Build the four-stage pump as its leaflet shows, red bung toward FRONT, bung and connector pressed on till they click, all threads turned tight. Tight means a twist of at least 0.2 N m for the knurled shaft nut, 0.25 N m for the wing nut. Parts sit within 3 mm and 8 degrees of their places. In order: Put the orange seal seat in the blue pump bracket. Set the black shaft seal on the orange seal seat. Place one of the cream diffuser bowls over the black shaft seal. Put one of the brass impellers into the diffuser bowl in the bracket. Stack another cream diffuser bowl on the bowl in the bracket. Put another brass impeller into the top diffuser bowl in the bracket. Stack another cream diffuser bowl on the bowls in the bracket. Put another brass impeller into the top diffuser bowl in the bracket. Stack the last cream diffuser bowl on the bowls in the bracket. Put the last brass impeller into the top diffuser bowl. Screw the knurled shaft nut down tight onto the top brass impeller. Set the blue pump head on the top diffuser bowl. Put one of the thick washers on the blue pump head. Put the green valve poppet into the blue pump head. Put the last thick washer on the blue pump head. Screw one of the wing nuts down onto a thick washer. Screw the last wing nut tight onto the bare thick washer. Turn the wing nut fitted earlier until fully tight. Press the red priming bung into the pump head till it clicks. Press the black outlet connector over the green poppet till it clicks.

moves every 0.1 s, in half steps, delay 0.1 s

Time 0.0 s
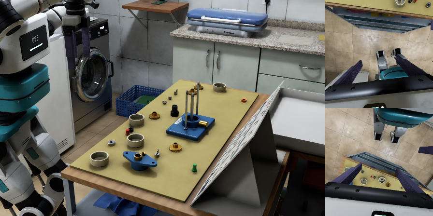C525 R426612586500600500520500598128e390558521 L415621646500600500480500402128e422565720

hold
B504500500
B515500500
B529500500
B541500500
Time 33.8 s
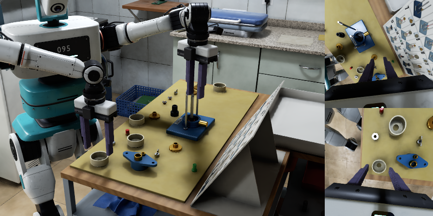C525 R450665518500600500589500453076e380574505 L528625542500600500569500428035e519578614

R500530500
R500522500
R500516500
R500510500
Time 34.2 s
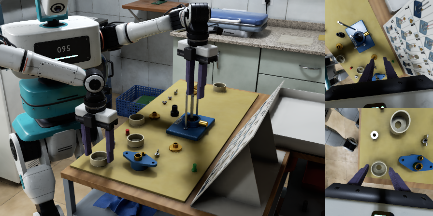C525 R450671518500600500588500453076e381577504 L528625542500600500569500428035e519578614

hold
hold
R500500500500500500460
R500500500500500500460
R500500500500500500460
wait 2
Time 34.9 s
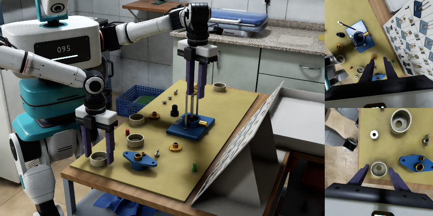C525 R450672518500600500588500453076e381577504 L528625542500600500569500428035e519578614

R500500500500500500460
R500496500500502500490
R496478496500504500490
R490458490500508500490
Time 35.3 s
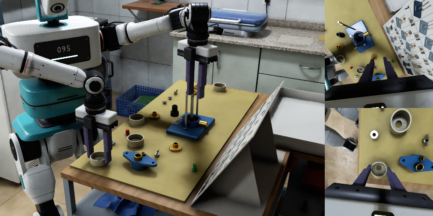C525 R450672518500600500588500453059e381577504 L528625542500600500569500428035e519578614

R480440482500520500500
R473428473500530500500
R465422465500534500500e452456503
R461424461500534502500
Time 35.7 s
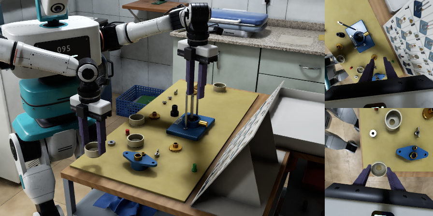C525 R446659514501600500581500441059e374571504 L528625542500600500569500428035e519578614

R459426459500534502500
R459428459500536500500
R459428457500536500500
R459428459500534502500
